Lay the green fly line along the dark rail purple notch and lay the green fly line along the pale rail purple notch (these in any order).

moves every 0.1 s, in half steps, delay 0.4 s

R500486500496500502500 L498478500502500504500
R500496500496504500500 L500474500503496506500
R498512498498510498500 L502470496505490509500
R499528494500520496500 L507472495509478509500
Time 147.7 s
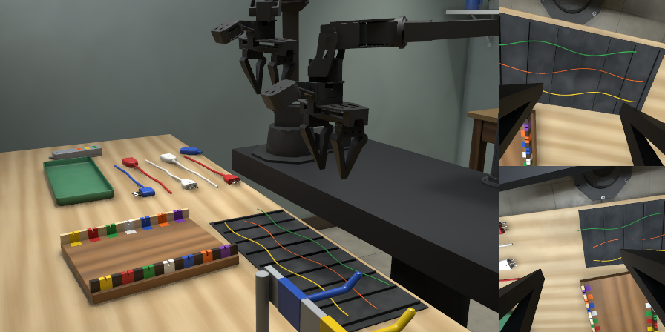C516 R509541511500600501549501413066 L532563451501600499548499413066

R499538490499532494500 L509476491511468509500
R499546486499542492500 L509478489513458509500
R497550484497548492500 L511484489513452507500
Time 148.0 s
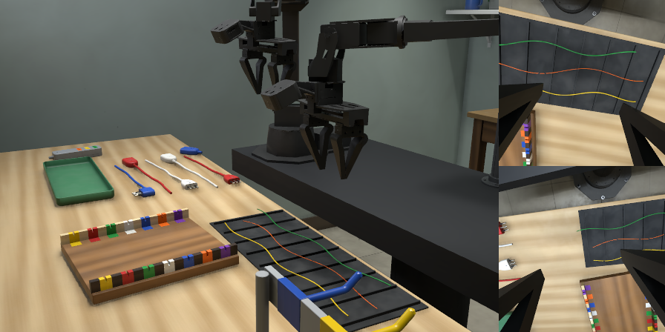C516 R509541511500600501549501413066 L532563451501600499549499413066

R497552484497550492500 L513490491515450507500
R497554486497550492460 L513492491515450507460
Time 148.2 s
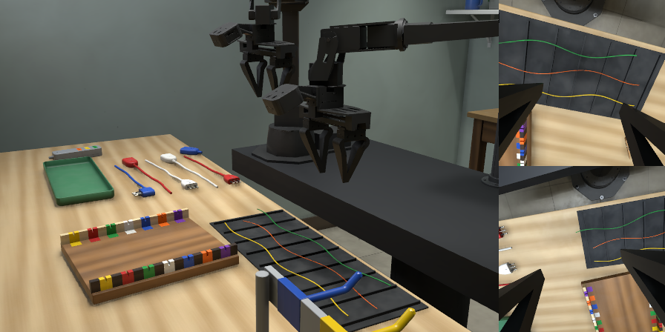C516 R509544510501600501543500410066 L533564451502600500554499416066

R499556486495550491460 L511492491515450507460
R499556488495550491460 L511492491513448507470
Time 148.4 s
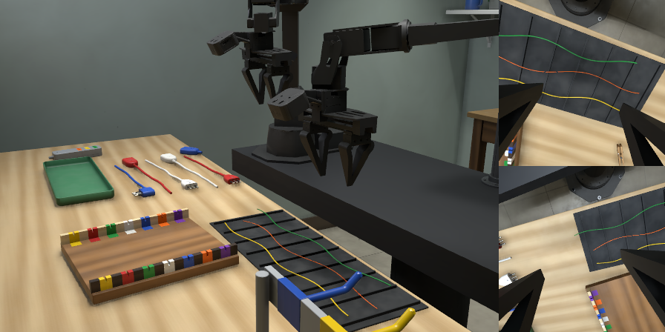C516 R509547509503600500533499405066 L533566450502600503563501423066

R501556488495550491500 L509492491514448505500
R499556490495550491500 L509494493514448505500
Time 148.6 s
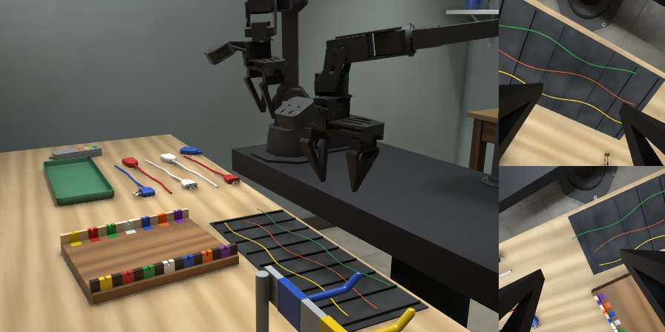C516 R509551508505600499519498402066 L535568449502600505573502432066

R499554490497552490500 L507496493513450507500
R499554492497552490500 L505496492513450507500
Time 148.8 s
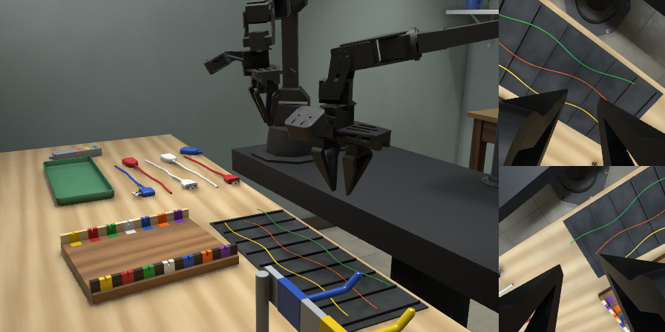C516 R509556507507600497506497400024 L536571449501600508582504443024

R501554492497552492500 L505496492513450507500
R501556494495550491500 L503496494513448507500
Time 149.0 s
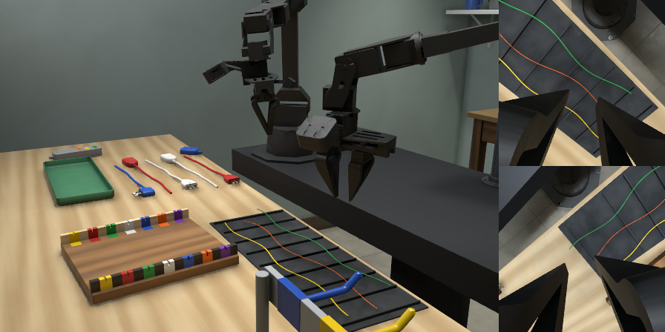C516 R509560506509600495492496400024 L537573448501599510589504455024

R501556492495550491500 L503496494513448507500
R501556492495550491500 L502496496513448507500
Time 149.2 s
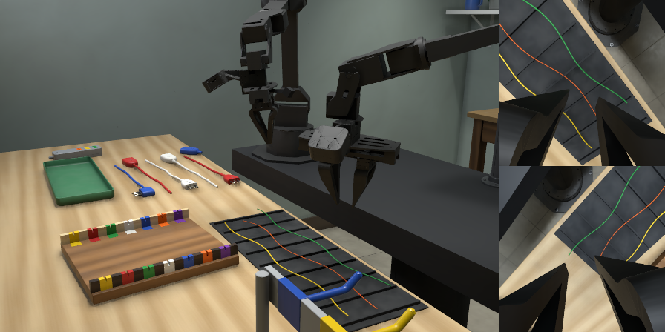C516 R509565505510599493478496402024 L537576448500599513595504468024

R499556494495550491500 L502496496513450507500
R498556496495550491500 L500498496513450507500
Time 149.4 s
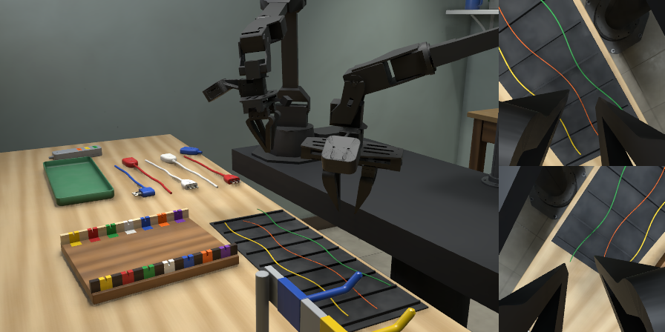C516 R509569505511599491465496407024 L538578447499599515598504481024

R498556496497552492500 L500500496513450507500
R498556496497552492500 L498500496514448505500
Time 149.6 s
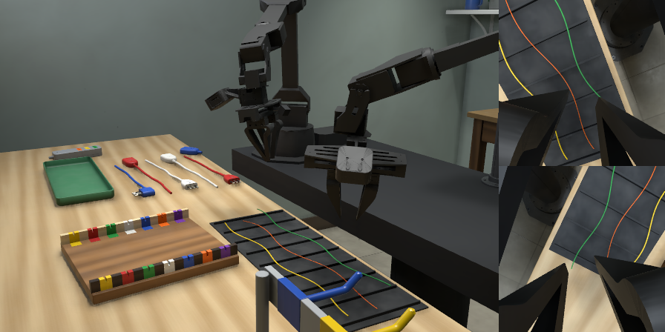C516 R509573504512599488452495412024 L539581447497599517600504495024

R502554496497550492500 L498502498514450505500
R504552496495544491500 L498504500512454505500
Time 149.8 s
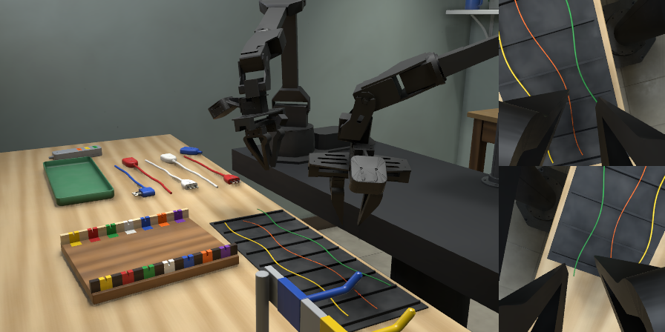C516 R509578504513598486441496419024 L539583446495598519600503509024

R506546497495538493500 L500508502510460503500
R506538499497532494500 L500512502508466503500
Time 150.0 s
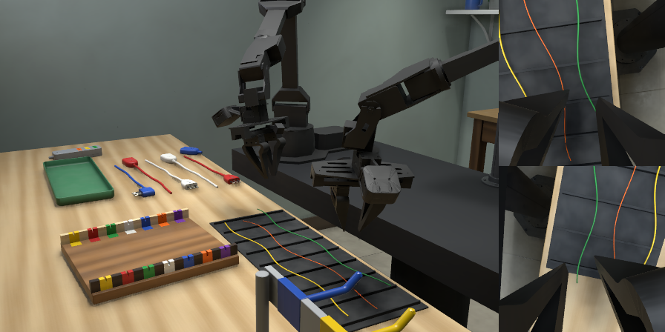C516 R509582504512598483430497429024 L540586446493598520597502523024

R504528498498526496500 L500512504506474501500
R504518498498518496500 L500508504504482500500
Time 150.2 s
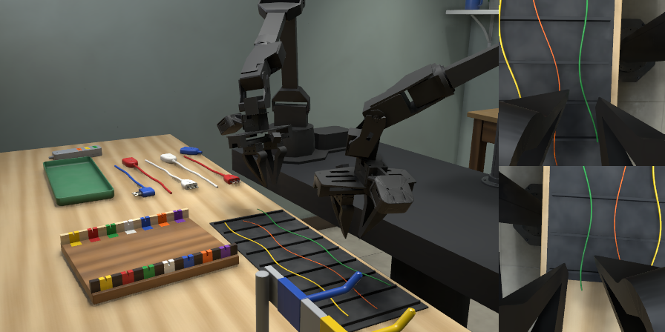C516 R509586503512597481421498439024 L540588446491597521593501536024

R502510498498512498500 L500504504
hold
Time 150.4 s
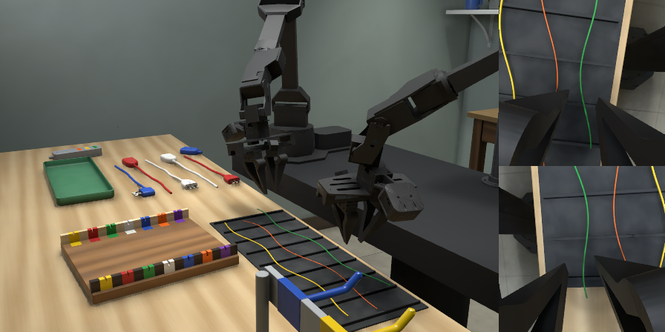C516 R509590503512597478415499447024 L541591446489597522589500546024

hold
hold
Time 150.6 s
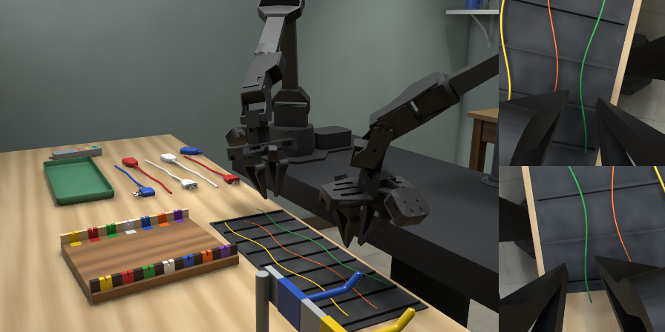C516 R510592503511597478412500453024 L541592446488597523585499552024

R502500498 L498500502502498502500
R500506498 L498504500502496502500
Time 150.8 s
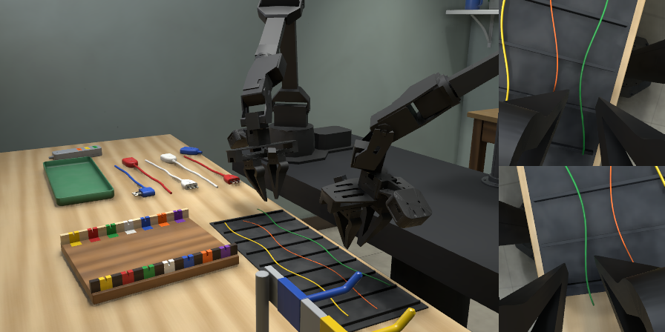C516 R510593503511597477410500456024 L541592446487597523584498554024

R498514496498502500500 L496512500502494502500
R498526496 L494524499504492502500
R497534494496504500500 L492534499504492500500
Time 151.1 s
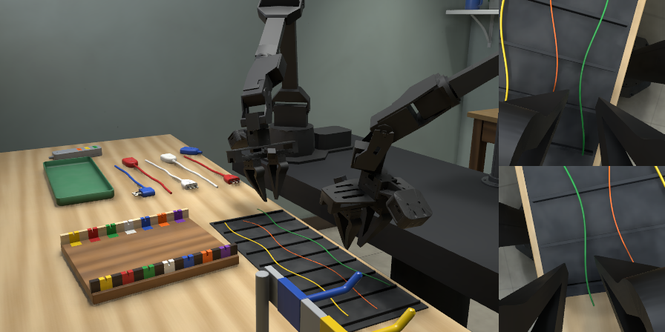C516 R510593503511597477410500456024 L541592446487597523584498554024

R497538494 L494540499504490500500
R496536496496504498500 L494540497504492500500
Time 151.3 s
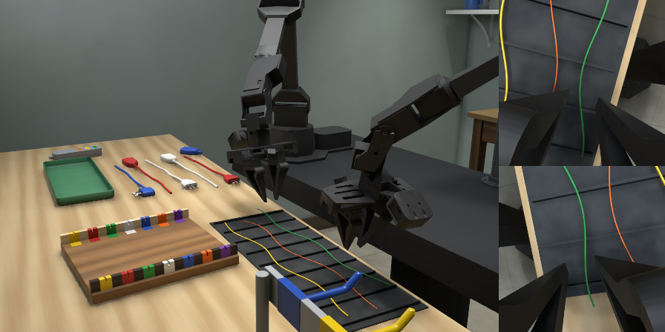C516 R510594503511597477410500456024 L541593446487596523584498555024

R496532496 L496534498504492500500
R496526498498504500500 L496528498504494502500
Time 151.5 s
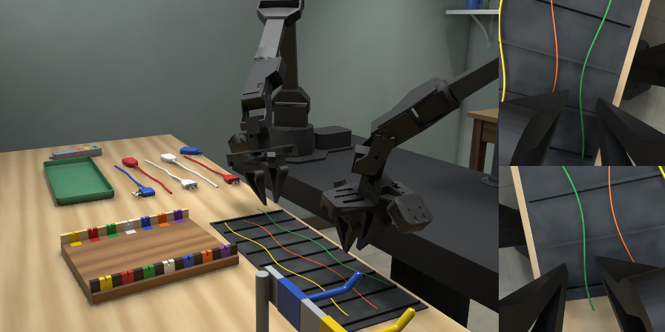C516 R509595503511597476410500457024 L541594446486596523583498556024

R496520498498504500500 L496520500504494502500
R498514498 L498512500
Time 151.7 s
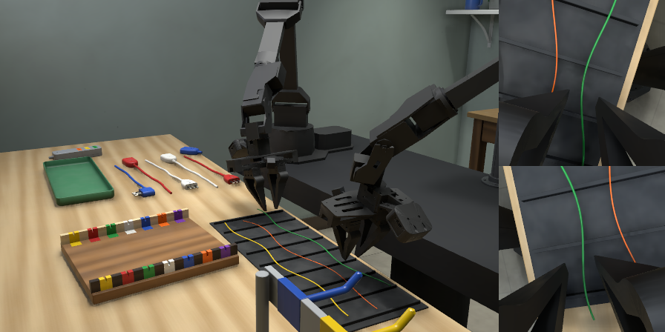C516 R509599502511596475409499458024 L540598446486596524582498558024

hold
hold
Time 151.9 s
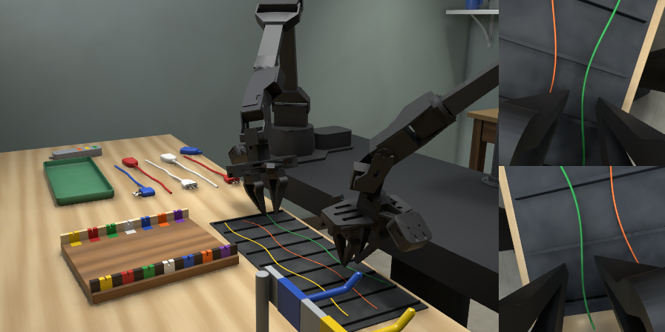C516 R509601502511596475409500458024 L540600446486596524581497559024

R498500500 L498500498
hold
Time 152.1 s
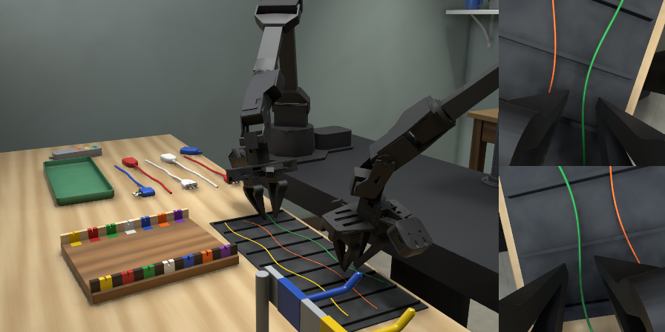C516 R509603502511596475409500459024 L540602446485596525580497560024

R498500500498500500476 L498500498500500500476
hold
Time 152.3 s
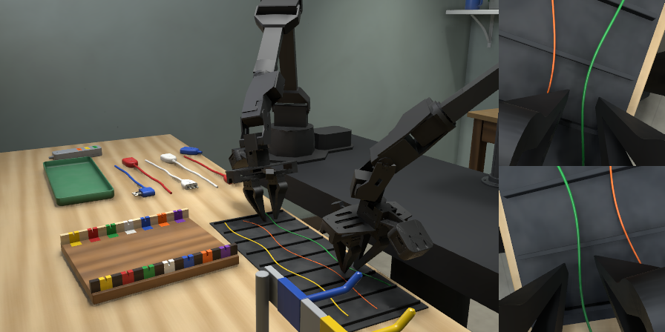C516 R509604502511596474409500459024 L540603446485596525579497561024

hold
L492498495
R498496498 L490494495
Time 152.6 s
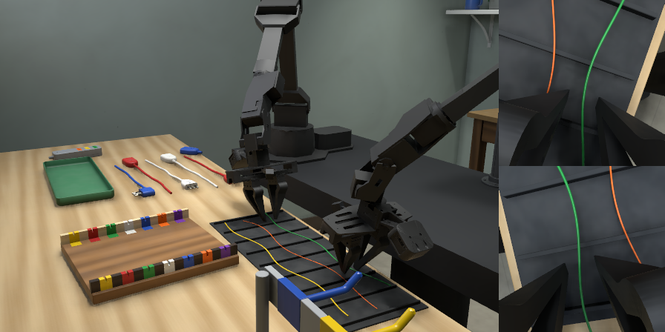C516 R509604502511596474409500459024 L540603446485595525579496561024

R497478492496500502500 L484474497501500506500
R493456485494500503500 L478452498501500510500
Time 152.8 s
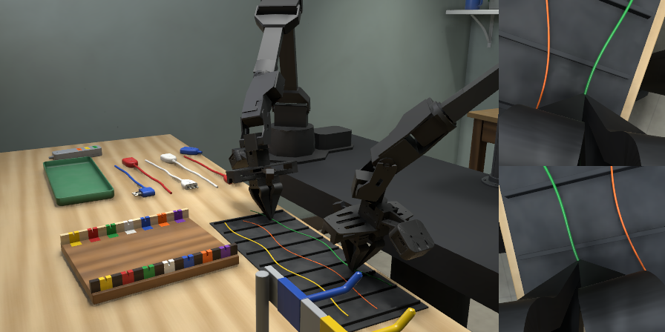C516 R509604502511596474409500459000 L541603446486596526579496561000

R489432485492500503500 L472428498503500512500
R485410483 L468406501
R476396482 L463392505
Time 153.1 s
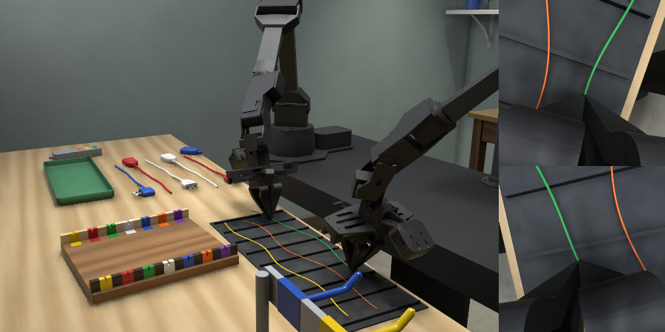C516 R509604502511596474409500459000 L541603446486596526579496561000

R469398485488500503500 L459396504
R467412489 L464420503503502508500
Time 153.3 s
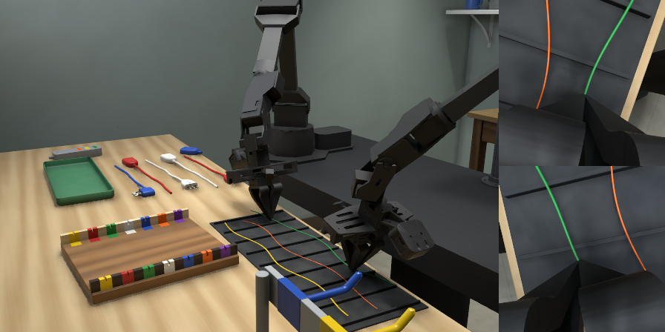C516 R509604502511596475409500459000 L541603446486596525580496560000

R469428489 L468446501504502504500
R477442488
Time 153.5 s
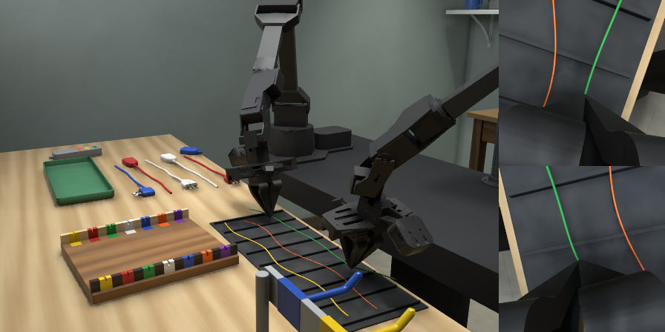C516 R509601502512596475409500459000 L540600446486596525580496560000

hold
R489458487490498503500
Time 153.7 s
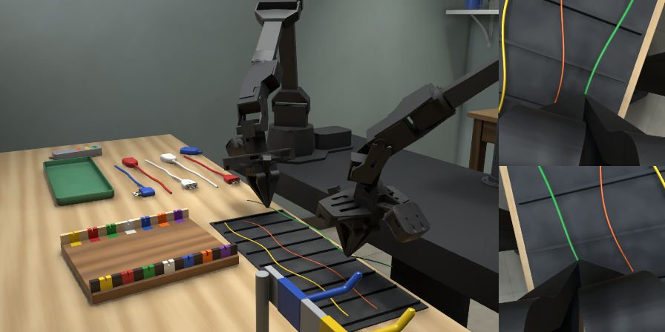C516 R507596502512596475409500459000 L538595446485596525580496560000

hold
hold
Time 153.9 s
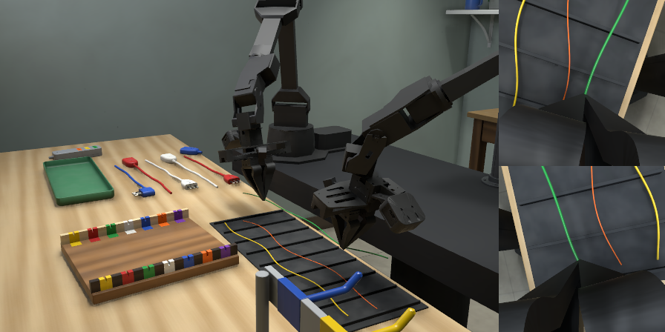C516 R505592502512596475409500459000 L536592446486596526580496560000

hold
hold
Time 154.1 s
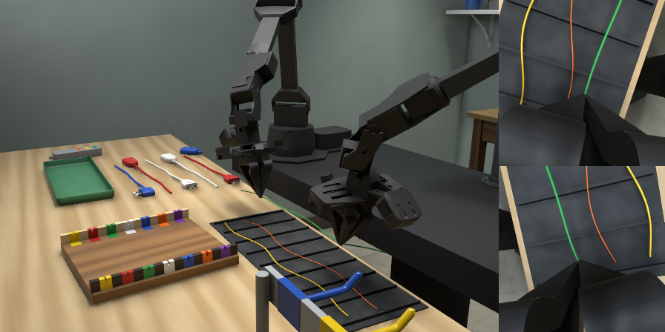C516 R504591502512596474409500459000 L535591446486595526580496560000

hold
hold
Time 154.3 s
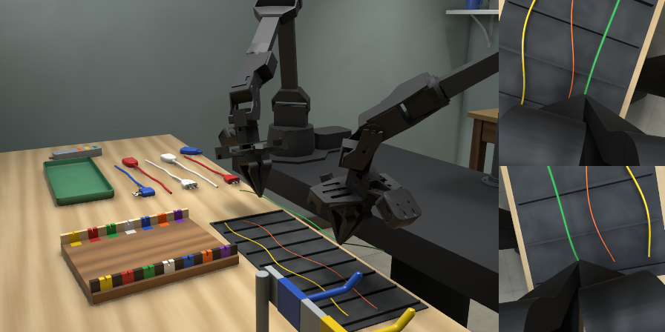C516 R504591502512596475409500458000 L535591446486595526580496560000

hold
hold
L490482501
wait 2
R479456486488502503500 L474478502499500506500
R459450486486500505500 L454472502
R419450491485500507500 L417466503499498510500
R384454496485500509500 L385464502499498512500
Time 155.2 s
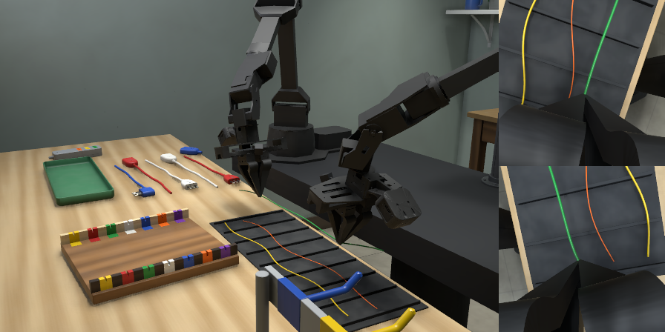C516 R504591502512596475409500458000 L535591446486595526580496560000

R358458497485500509500 L363466504499496516500
R346468498485500509500 L355472505499496516500
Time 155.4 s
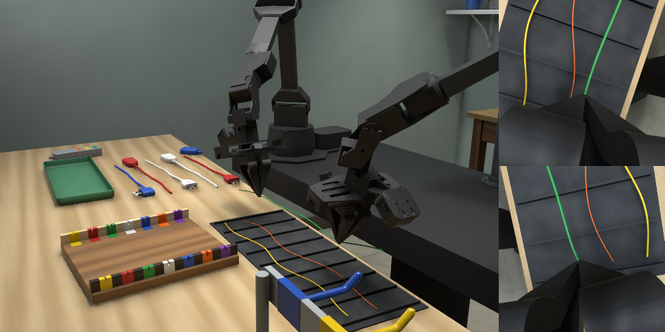C516 R503591502512596474409500458000 L534590446485595526580497559000

R346484496485500509500 L355480503499498516500
R350494497485500509500 L363488500499498516500
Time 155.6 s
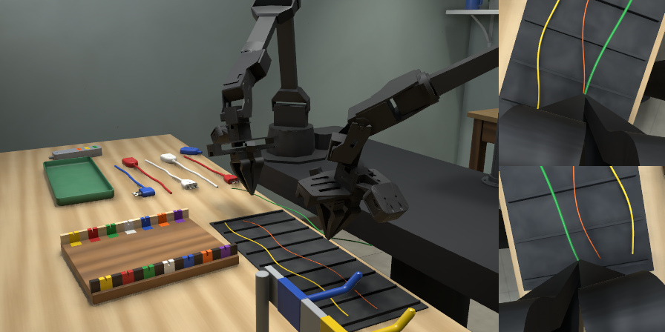C516 R500590502511596473409499457000 L530589446484595526580497559000

R368502496487502511500 L380496497499498516500
R388508498489502509500 L400502497499498514500
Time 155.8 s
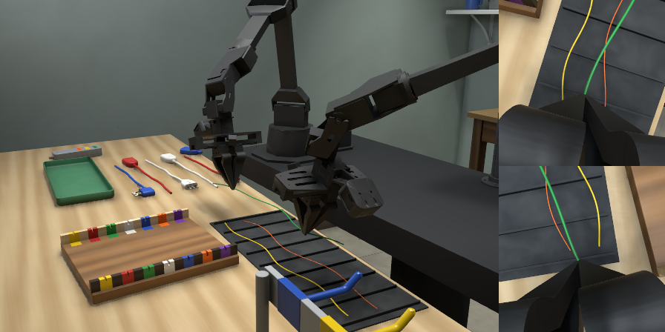C516 R487586503509595469410494457000 L518586447480595525580501560000

R418510497491502507500 L426504499
R442508495491502505500 L448502501499498508500
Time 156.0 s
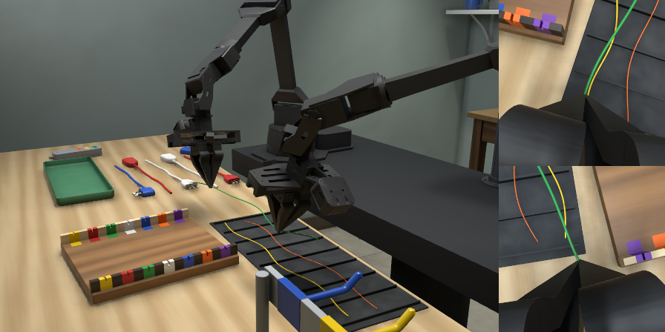C516 R476586503507594466411491456000 L508586447476594525580504560000

R465502493 L468496499
hold
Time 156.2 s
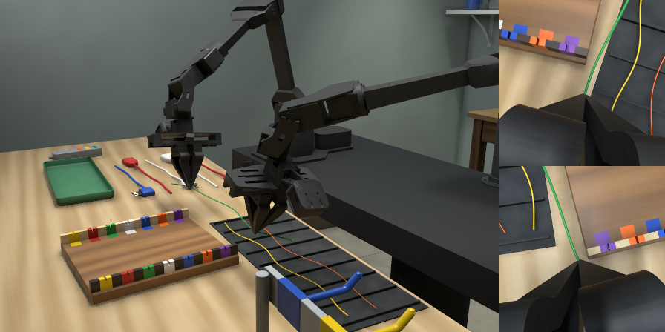C516 R466587503505593464411488456000 L499587447473593524579507561000

hold
R489488493496500504500 L490482499
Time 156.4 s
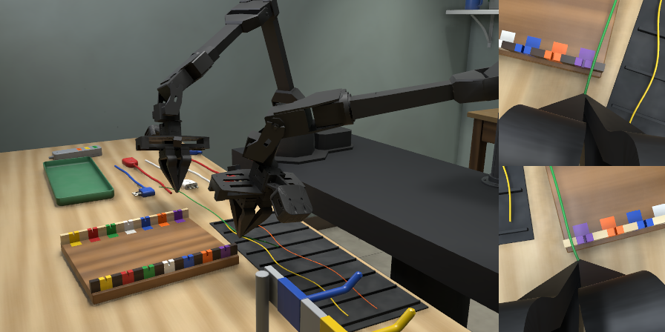C516 R460589504504593462411486457000 L494588447471593524579509561000

R491488493
hold
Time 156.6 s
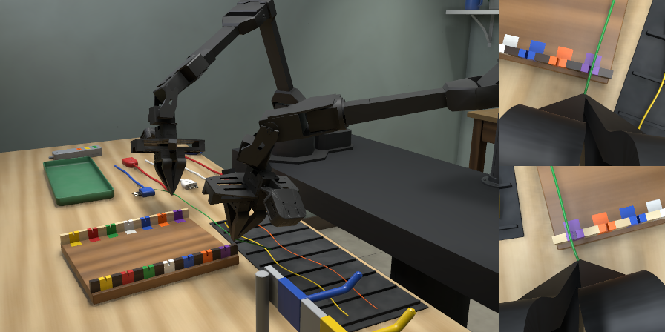C516 R458590504503592462411485457000 L492590447471593523579510561000

R493490493 L492484499
R495498493498500502500 L496490502502500502500
R496506496500500500500 L498498502502500500500
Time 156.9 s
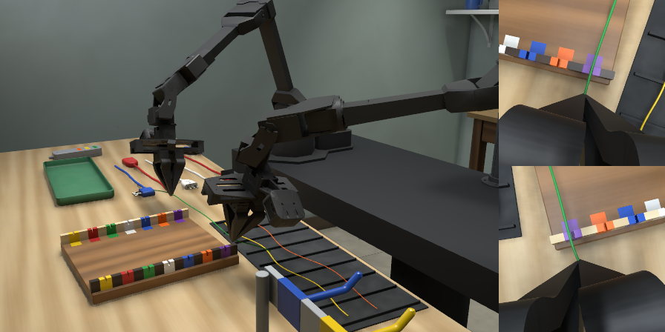C516 R458590504503592461411485457000 L492590447470593523579510561000

R498516498 L500506502502500498500
R498520498502500500500 L500512500502500496500
R496518498 L500512500
R498516498500500500500 L496506500
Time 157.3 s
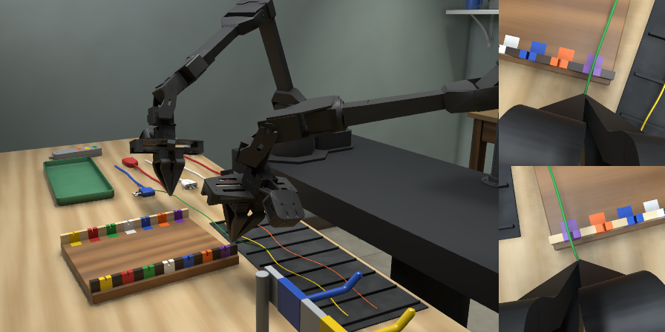C516 R458590503503592461411485457000 L492590447471593523579510561000

R498510500500500500500 L494498497
hold
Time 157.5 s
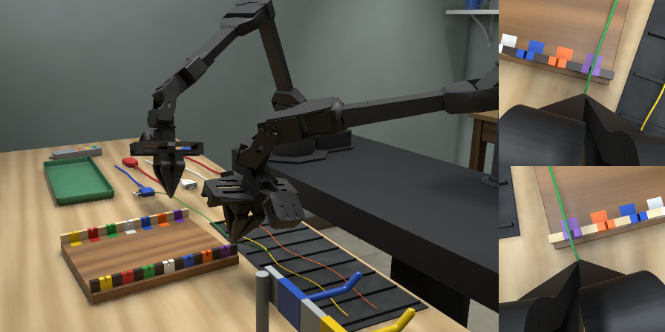C516 R458592504504592462411486457000 L492591447471593523579509561000

R498500500 L492490497
hold
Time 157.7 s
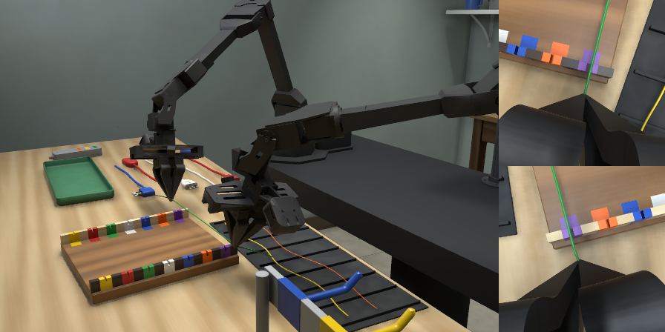C516 R458594504504593462411486457000 L493593448473593524579507561000

hold
hold
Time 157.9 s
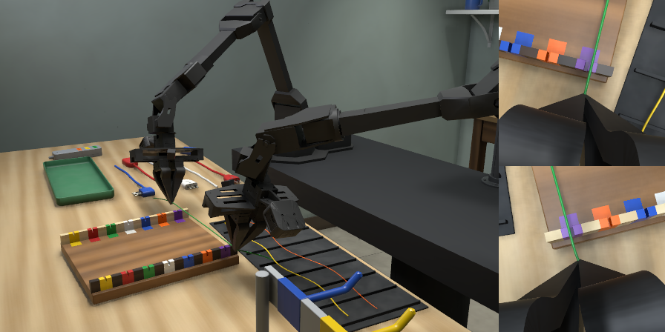C516 R458595504504593463411486457000 L493594448474594524579507561000

R498500498 L494494499
R498504498 L494500499
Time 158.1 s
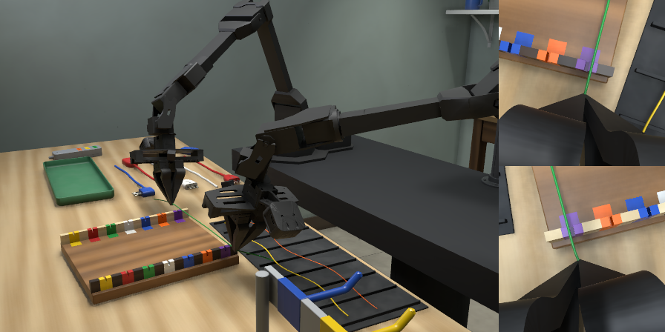C516 R458595504504593463411487457000 L493595448474594524579507561000

R498506498 L496504500
R498508498 L496504498500500502500
R496504496 L494502495498500504500
R495502493498500502500 L493500493
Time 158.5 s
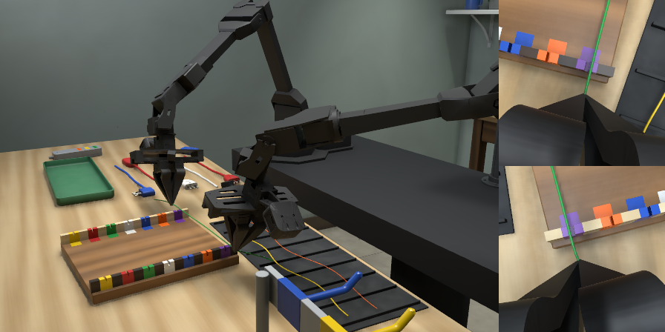C516 R458596504504593463411487457000 L492595448474594524579507561000

R493500493498500504500 L489496493497500506500
R489496491495500506500 L489496493497500506500
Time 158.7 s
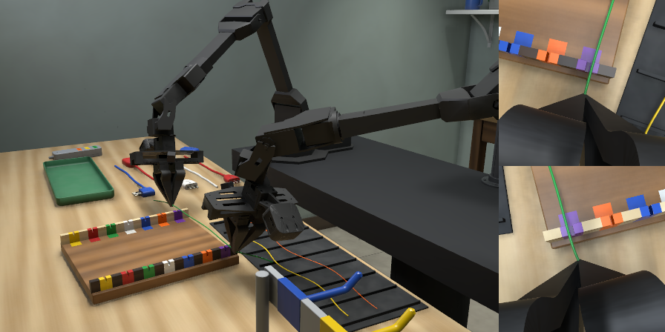C516 R458596504504593463411487457000 L492595448473593524579507561000

R487494491 L487494493495500508500
R487494491495500506500 L485492493
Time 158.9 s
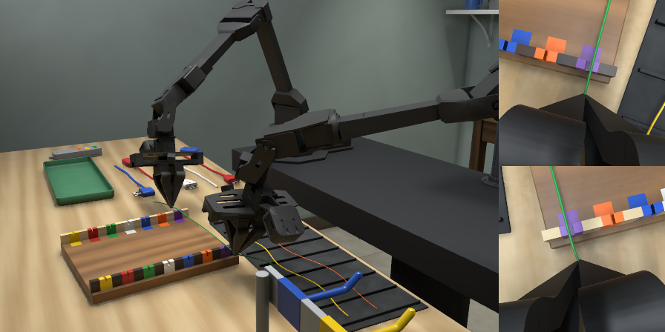C516 R458597504504593463411487457000 L492596448474594524579507561000

R489494491495500506500 L485492493497500508500
R487494491 L485490493497500508500
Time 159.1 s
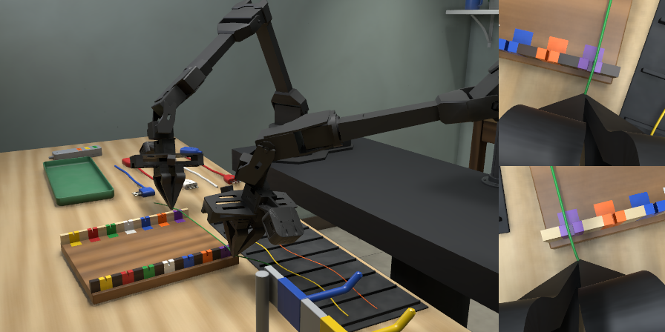C516 R458598504504593463411487457000 L492597447473593523579508561000

R489494493495502506500
hold
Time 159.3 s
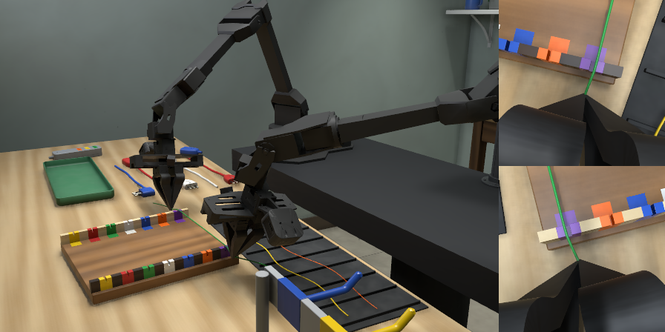C516 R457598503503593462411486457000 L491597447472593522579509561000

hold
hold
